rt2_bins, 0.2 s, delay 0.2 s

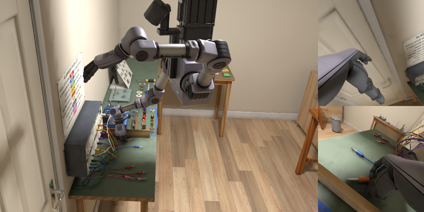R 311 -372 804, -20 0 -98, 9 100 -1, 0, tips 14 38 107, 21 52 108, 5 45 63, -12 43 56, -28 40 51. L 503 367 1621, 13 -18 -98, -98 15 -16, 96, tips 15 12 123, 26 -105 124, 5 -106 125, -16 -106 122, -40 -102 103. Base. Camera 572 1514 2103, -23 -86 -47, -97 24 4

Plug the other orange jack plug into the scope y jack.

0 107 135 155 127 138 110 255 128 128 128 128 128 128 128 128 128 128 128 128 128 128 128 128 128 128 128 128 128 0 128 128 128 128 128 128 128 128 128 128 128 128 128 128 128 128 128 128
